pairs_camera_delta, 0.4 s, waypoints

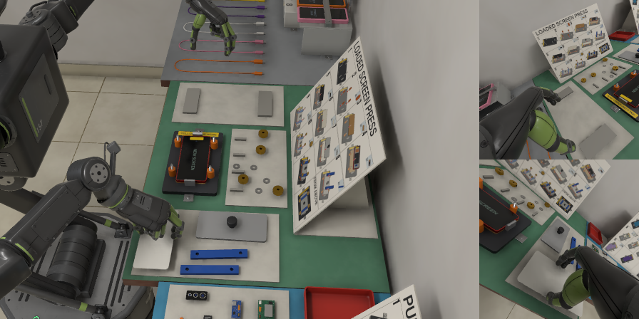R -183 157 1086, 0 69 73, 100 4 -4, 58, tips 15 12 125, 23 83 126, 6 86 126, -9 40 59, -21 39 53. L -81 -311 1369, -9 88 47, -97 -18 17, 84, tips 15 3 124, 24 -96 125, 7 -96 126, -10 -40 66, -21 -39 60. Base. Camera 934, 1 -69 -73

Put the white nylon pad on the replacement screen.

R: position x=+16 y=-71 z=+9 rotation rx=+0.0 ry=+0.1 rz=-0.2 grip=-14 thumb thumb_x=+0 thumb_y=+7 thumb_z=+0 index index_x=+0 index_y=+0 index_z=+0 middle middle_x=+0 middle_y=-5 middle_z=-1 ring ring_x=-1 ring_y=+2 ring_z=-3 little little_x=+0 little_y=+1 little_z=-1 | L: position x=+0 y=+0 z=-1 grip=-1 thumb thumb_x=+0 thumb_y=+0 thumb_z=+0 index index_x=+0 index_y=+1 index_z=+0 middle middle_x=+0 middle_y=+0 middle_z=+0 ring ring_x=+0 ring_y=+0 ring_z=+0 little little_x=+0 little_y=+0 little_z=+0 | base forward=+0 left=+0 turn_left=+0.0
